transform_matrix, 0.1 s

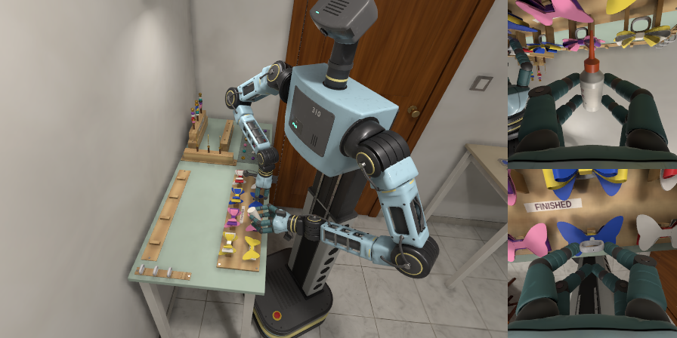R 147 -163 81, 1 -3 -100, -56 -83 2, 30, tips 18 -24 131, 19 22 131, -19 5 131, -19 -7 131. L 253 -8 155, 60 -74 -31, 78 63 0, 27, tips 19 21 131, 19 -22 131, -19 -22 131, -19 21 131. Base. Camera 600 570 963, -37 -67 -65, -90 43 7
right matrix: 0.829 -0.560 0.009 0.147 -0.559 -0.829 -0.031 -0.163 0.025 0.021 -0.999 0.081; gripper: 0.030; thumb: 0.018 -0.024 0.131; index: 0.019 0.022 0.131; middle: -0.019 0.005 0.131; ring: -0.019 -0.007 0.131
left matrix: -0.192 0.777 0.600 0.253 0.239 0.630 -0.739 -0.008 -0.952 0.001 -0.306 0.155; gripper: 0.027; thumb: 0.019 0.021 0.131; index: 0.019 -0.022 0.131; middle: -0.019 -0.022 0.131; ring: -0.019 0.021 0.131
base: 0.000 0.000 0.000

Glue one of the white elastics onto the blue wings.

right matrix: 0.829 -0.559 -0.014 0.146 -0.559 -0.829 -0.017 -0.162 -0.002 0.022 -1.000 0.077; gripper: 0.015; thumb: 0.018 -0.020 0.130; index: 0.019 0.018 0.130; middle: -0.019 0.001 0.129; ring: -0.019 -0.003 0.129
left matrix: -0.193 0.777 0.600 0.253 0.238 0.630 -0.739 -0.008 -0.952 0.001 -0.307 0.155; gripper: 0.012; thumb: 0.019 0.017 0.130; index: 0.022 -0.015 0.130; middle: -0.018 -0.015 0.129; ring: -0.019 0.014 0.129
base: 0.000 0.000 -0.001
